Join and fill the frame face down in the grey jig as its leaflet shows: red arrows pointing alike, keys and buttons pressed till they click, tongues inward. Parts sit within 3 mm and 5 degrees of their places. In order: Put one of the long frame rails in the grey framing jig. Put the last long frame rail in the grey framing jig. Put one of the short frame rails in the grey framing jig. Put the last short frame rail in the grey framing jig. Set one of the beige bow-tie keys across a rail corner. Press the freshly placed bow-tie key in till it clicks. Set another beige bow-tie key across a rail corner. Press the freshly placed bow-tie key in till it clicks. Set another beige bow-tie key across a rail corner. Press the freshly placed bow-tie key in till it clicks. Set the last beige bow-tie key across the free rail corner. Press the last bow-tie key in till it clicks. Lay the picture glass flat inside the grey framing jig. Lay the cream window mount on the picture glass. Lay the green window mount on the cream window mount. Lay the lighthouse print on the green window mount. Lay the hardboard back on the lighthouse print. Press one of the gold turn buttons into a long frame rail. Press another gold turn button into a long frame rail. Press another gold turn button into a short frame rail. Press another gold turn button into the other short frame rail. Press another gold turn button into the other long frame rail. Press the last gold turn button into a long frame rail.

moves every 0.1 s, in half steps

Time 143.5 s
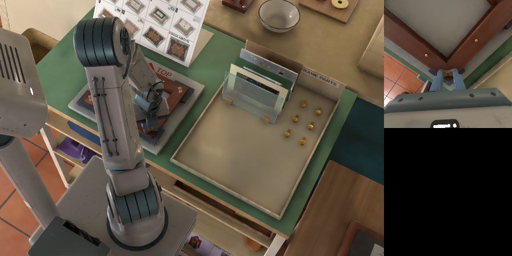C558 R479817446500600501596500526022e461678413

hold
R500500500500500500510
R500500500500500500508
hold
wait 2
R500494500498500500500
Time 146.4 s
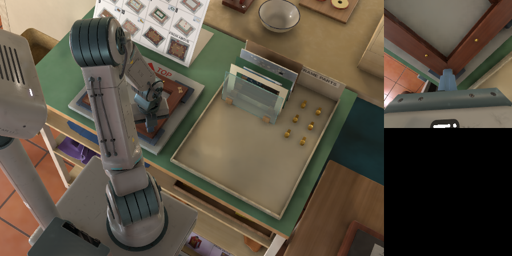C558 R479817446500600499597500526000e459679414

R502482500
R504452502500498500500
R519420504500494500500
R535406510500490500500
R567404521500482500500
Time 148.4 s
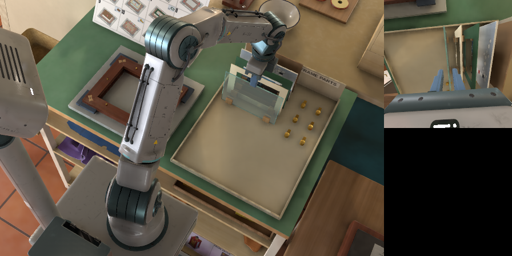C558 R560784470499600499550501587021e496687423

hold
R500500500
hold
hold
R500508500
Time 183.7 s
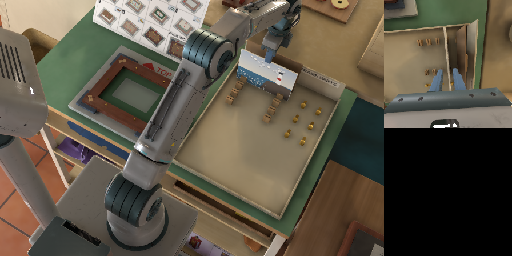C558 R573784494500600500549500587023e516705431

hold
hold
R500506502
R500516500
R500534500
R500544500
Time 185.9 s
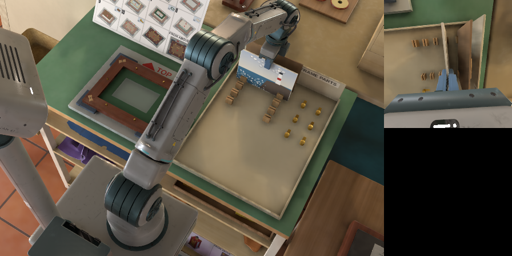C558 R573795495500600500549500587003e518708432

R500484500
R500462500
R500444500
R500434500500502500500
R496438498500504500500
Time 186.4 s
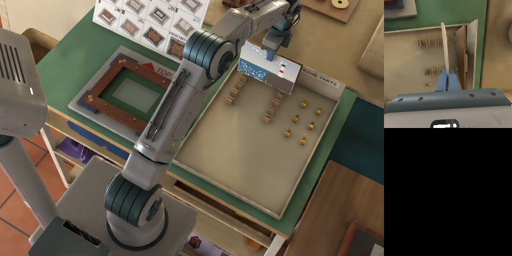C558 R573783495500600500550500586003e517705431

R486456498502514500500
R469476495504526498500
R447492494506546495500e441456493
R427496494505562493500
R413498492507572491500
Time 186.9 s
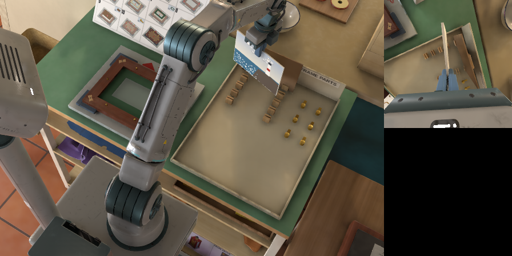C558 R561778494505600503578494562003e506696428

R410498488507578489500
R410500484505582487500
R408500486503582488500
R406500487501582488500
R408498484499582488500
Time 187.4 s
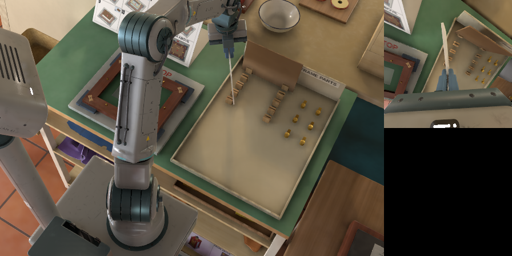C558 R538778490518598499598482496003e482686425

R407500482496584486500e406506509
R405500483494584487500e409516514
R403500481493582489500e417522515
R405500481491582491500
R405500481489582491500
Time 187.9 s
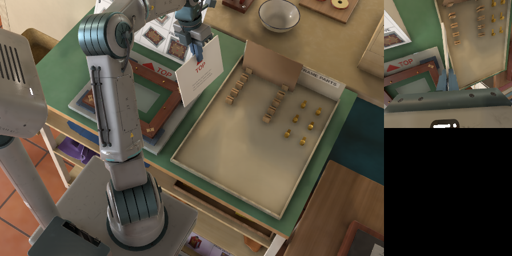C558 R514778486520595478568470433003e460690428

R401500481487584493500
R399500481487584493500
R399500481485582496500
R399500481486582498500
R397500483486582502500
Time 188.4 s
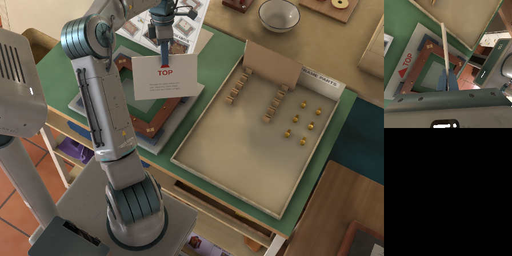C558 R488778481501591458506458409003e449696431

R398498485486582504500e474514503
R402502487487578506500
R418516491489564505500
R439530495493548505500
R465542496496530502500
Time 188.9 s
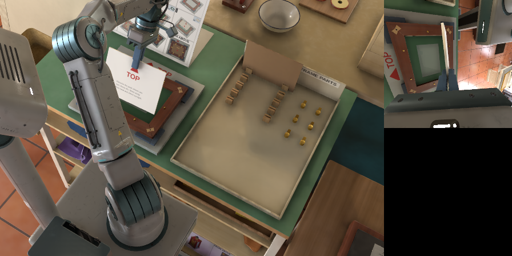C558 R467782479474587457459450423003e444699431

R484544498498514502500
R496532498
R500516500
R500504500
hold
hold
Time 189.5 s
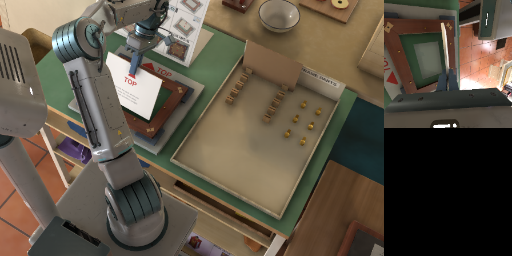C558 R466787479472586458457449425003e443701433

hold
R500504500500502500500
R498510500
R498516500
R500516498
R504510498
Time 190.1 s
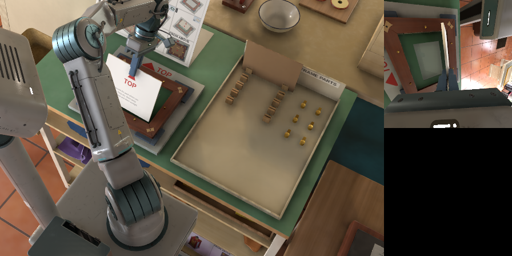C558 R465790479472586458457449425003e443702434

R506504495
R502502496500498498500
R496504498498496496500
R492506499498496496500
R492506499498498496500
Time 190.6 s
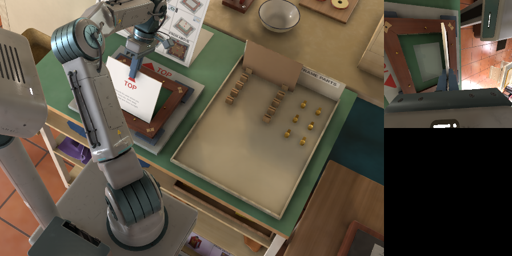C558 R465791479474586456457449425003e442703434

R495504494
R495502494
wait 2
R500500498
hold
R500500498500500500540
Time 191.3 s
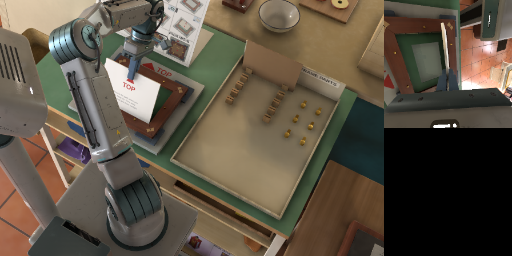C558 R464792478475586456457450425003e441703433

R500500498500500500540
R500500498500500500540
R500500500500500500540e494506501
R500500500498500500540
R500500500498500500540
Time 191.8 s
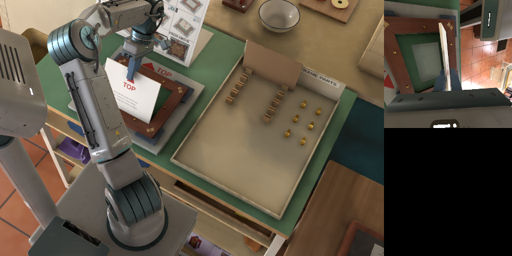C558 R464792478475586456457449425027e440704433

R500500500500500500540
R500500500500500500523
hold
hold
hold
R502502500
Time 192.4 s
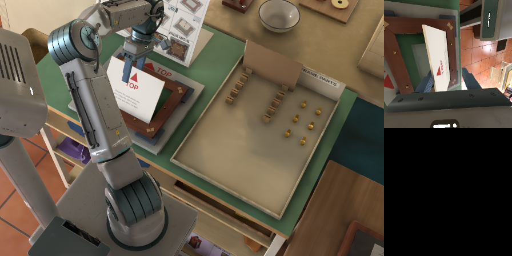C558 R464792478475586456457449425065e440704434

R502504504502500500500
R508512513504500498500
R512518521506500497500
R517530528507500495500
R518536530509500495500
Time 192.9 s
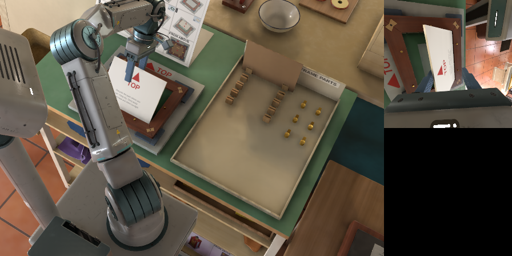C558 R466796482477588459456453424065e441706436

R518542530509500495500
R515544526509500495500
R513548523509500495500
R510548517509500495500
R508544513509500495500
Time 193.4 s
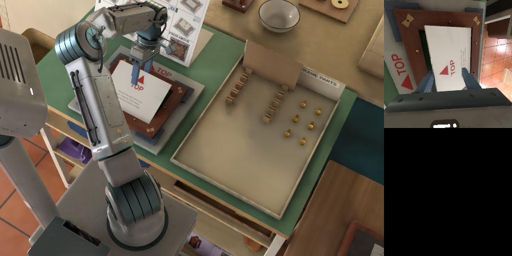C558 R470808488481592466454461420065e441713440

R505538507508500497500e489520507
R502524504506500497500e490512503
R502514502e496508502
R503504506
R505502507
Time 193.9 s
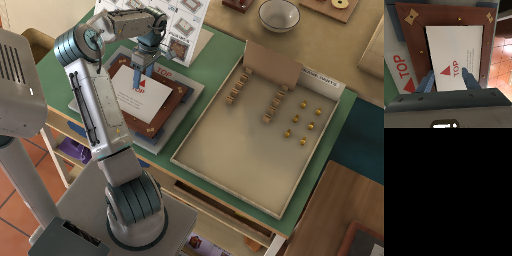C558 R471813490483594470453465419065e440716441

R507500509
R505500509
hold
hold
R500500500
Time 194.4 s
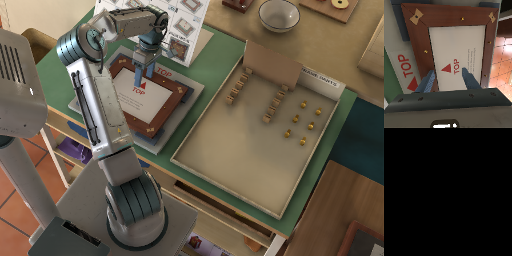C558 R472813491483594470453465419065e441717442

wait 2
R502494500
R502486500
R502462500
R504440500
R516418502502500500500
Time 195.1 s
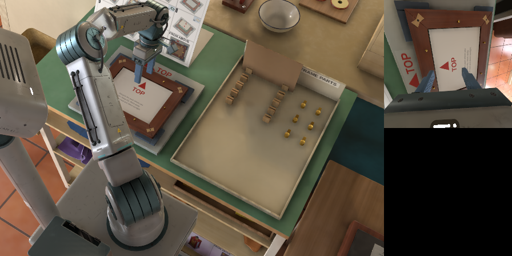C558 R472806491483594470453465419065e442713440

R535408504504500500500e516460482
R567404508506500497500
R594406513507500495500
R619414517507500495500
R629428518509500495500
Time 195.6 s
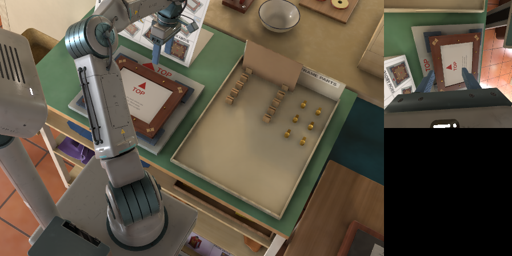C558 R490783494486596475452471417065e451703438

R633454517509500493500
R633476517511500493460
R633492517511500495460e571520526
R635498517511500495473
R633502517511500493500
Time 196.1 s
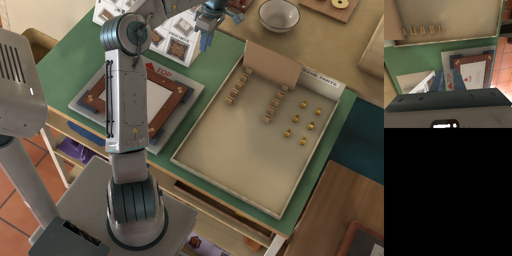C558 R524776498491598484451481415023e471706443

R633502519511500493500
R633500519511500493500
R633500517511500495500
R631500517513500494500
R627502516511500495500
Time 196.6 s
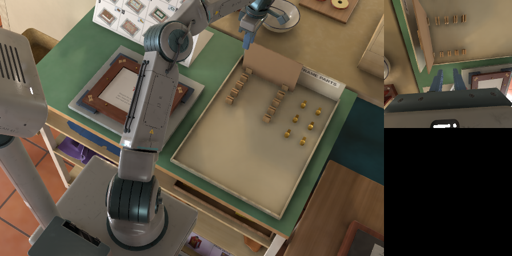C558 R558776502496600493450492413023e496715446

R612504515509500495500
R592512514509500495500
R559524509
R531536505504500498500
R512534503
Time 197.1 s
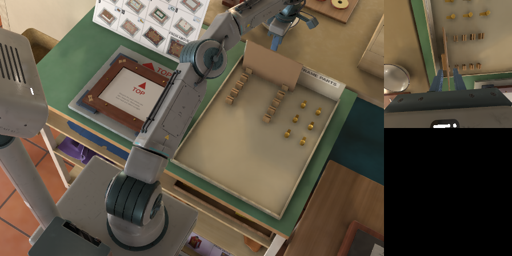C558 R579781504499600499450499413023e515726444

R504522502
R500508500
hold
hold
R500500500
hold
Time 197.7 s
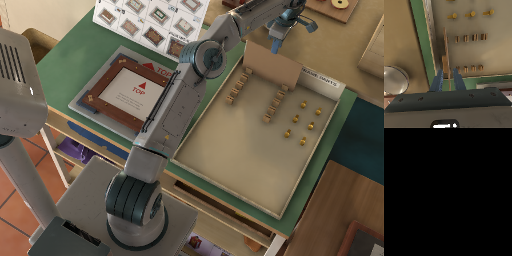C558 R579784504500600499450499413023e515727444

R500506500
R500516500
R502534500e491514507
R502546500e489520511
R502544498
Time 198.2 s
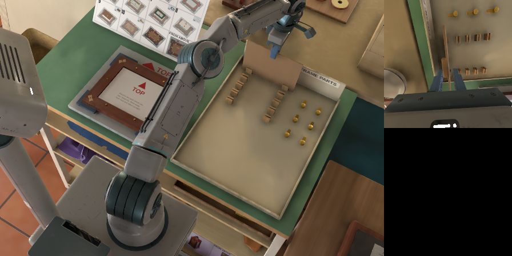C558 R579791504500600499450499413023e514730446

R500532500
R498518500
hold
R500500500
R500498498500500500477
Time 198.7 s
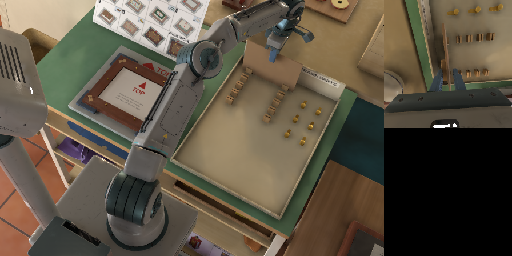C558 R579795504500600499450499413021e513731447

hold
hold
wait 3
R500494500
R500484500
R502462500
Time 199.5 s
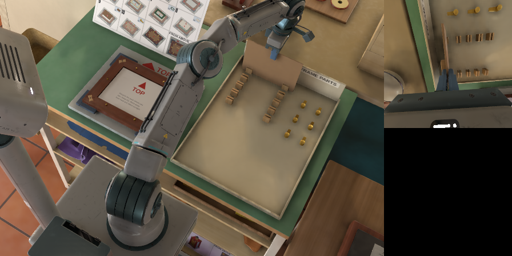C558 R579793504500600499450499413003e513730447

R502444500
R500434498
R496436498500496498500
R484454498502486498500
R465476496504474498500
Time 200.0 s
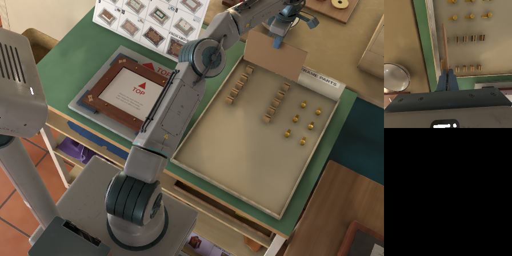C558 R578779504501600500454500411003e513725444

R443490490508456497500
R422496487510438497500
R405498483512426497500e399416479
R397498481512420499500e412420468
R395498480512418501500
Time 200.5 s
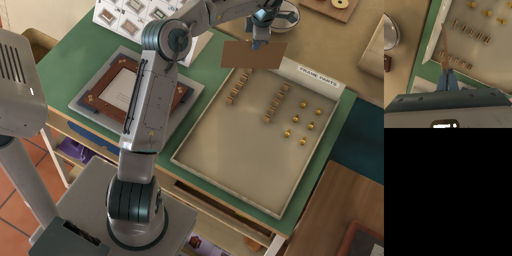C558 R558778501500600510507510401003e490705441

R395496480512418503500
R395498480513418505500
R395498480511418507500
R393498478509418509500
R395498478509418511500e488464463
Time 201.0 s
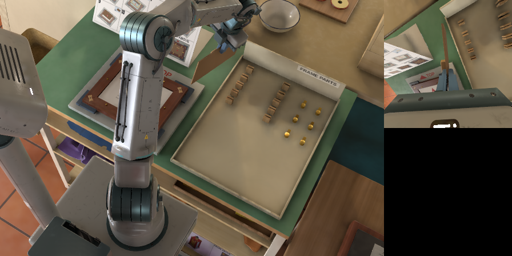C558 R531778496486598516570521432003e482689428

R393496476508418513500e489474471
R393498476506418513500e491480477
R394498474504418514500e492486483
R396498472504418514500
R394498472502418514500
